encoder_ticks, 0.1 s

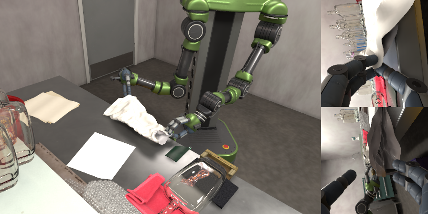R joints 90 1 109 121 -85 111, 314 -575 818, 98 12 -17, -17 -2 -99, 56, tips 0 -37 146, 12 36 147, -12 36 147. L joints -45 40 67 8 -60 -27, 616 -404 794, 42 -91 -6, 17 14 -98, 0, tips 0 8 145, 12 -3 146, -12 -2 147. Torso joints 335. Camera 1350 -570 1403, -83 13 -55, 11 99 7
3068,2063,3290,3421,1078,3307,56,0,-37,146,12,36,147,-12,36,147,1535,2502,2810,2141,1371,1742,0,0,8,145,12,-3,146,-12,-2,147,335

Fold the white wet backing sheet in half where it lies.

3078,2019,3325,3420,1105,3275,73,0,-48,146,12,47,147,-12,46,147,1535,2502,2811,2141,1370,1742,0,0,-9,136,12,9,140,-12,12,139,335
